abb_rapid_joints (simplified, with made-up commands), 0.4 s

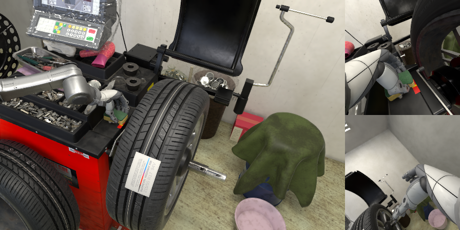R joints 52 50 -56 106 48 8 98, 665 -10 892, -17 99 -2, 94 16 30, 104, tips 9 -10 133, 25 112 135, 7 113 135, -11 113 131. L joints -46 63 50 103 -124 52 -128, 349 738 701, 35 -1 -94, -48 -86 -17, 40, tips 13 -19 134, 25 -75 135, 6 -75 136, -11 -70 132. Torso joints 457. Camera 413 -66 1428, 13 74 -66, 99 -7 12
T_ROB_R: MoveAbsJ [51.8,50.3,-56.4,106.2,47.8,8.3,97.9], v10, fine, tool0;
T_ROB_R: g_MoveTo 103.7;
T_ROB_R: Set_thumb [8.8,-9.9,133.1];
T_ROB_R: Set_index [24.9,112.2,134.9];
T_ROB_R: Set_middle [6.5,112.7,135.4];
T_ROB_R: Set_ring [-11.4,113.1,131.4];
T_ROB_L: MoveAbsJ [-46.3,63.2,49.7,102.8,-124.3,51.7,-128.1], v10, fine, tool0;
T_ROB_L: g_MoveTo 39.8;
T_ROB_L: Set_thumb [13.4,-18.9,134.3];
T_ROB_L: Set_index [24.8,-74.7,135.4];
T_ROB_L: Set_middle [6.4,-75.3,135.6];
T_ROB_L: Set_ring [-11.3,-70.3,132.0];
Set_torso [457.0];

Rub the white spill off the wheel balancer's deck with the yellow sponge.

T_ROB_R: MoveAbsJ [51.7,50.4,-56.4,106.3,47.8,8.3,98.0], v10, fine, tool0;
T_ROB_L: MoveAbsJ [-46.0,63.8,49.3,101.5,-124.1,50.9,-128.6], v30, fine, tool0;
T_ROB_L: g_MoveTo 24.3;
T_ROB_L: Set_thumb [14.4,-24.8,133.7];
T_ROB_L: Set_index [24.7,-73.1,135.2];
T_ROB_L: Set_middle [6.4,-73.2,135.3];
T_ROB_L: Set_ring [-11.3,-68.5,131.7];
